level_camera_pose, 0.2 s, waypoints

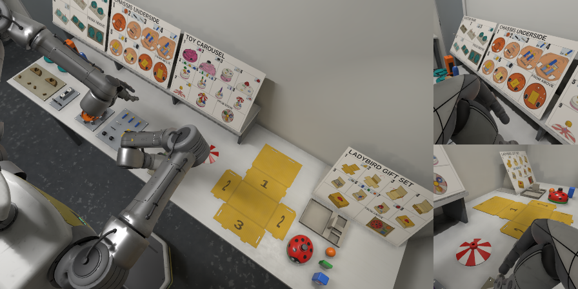R -154 1085 512, 18 84 51, 94 0 -33, 0, tips 17 38 134, 18 61 135, 7 48 70, -11 46 62. L -304 873 702, 54 79 30, 49 0 -87, 15, tips 15 -29 134, 16 -73 135, 7 -47 80, -11 -43 71. Base. Camera 2015, 4 88 48, 100 -4 0
R461771378518584551594500467000t500500500i500500500m500500500r500500500 L424718425554579530549500413015t500500500i500500500m500500500r500500500 B500500500

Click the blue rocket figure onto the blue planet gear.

R461775378517584551594500467000t501506499i501494498
